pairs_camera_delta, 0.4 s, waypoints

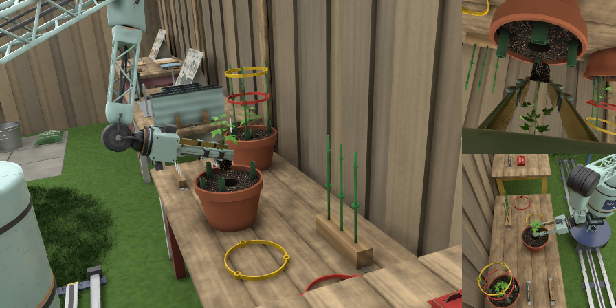R -26 -8 1330, 92 12 37, -32 -31 89, 50. Base. Camera 699, -8 -93 -35

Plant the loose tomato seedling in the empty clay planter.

position x=+2 y=+5 z=-7 rotation rx=-0.5 ry=+0.6 rz=-0.3 grip=-1 | base forward=+0 left=+0 turn_left=+0.0
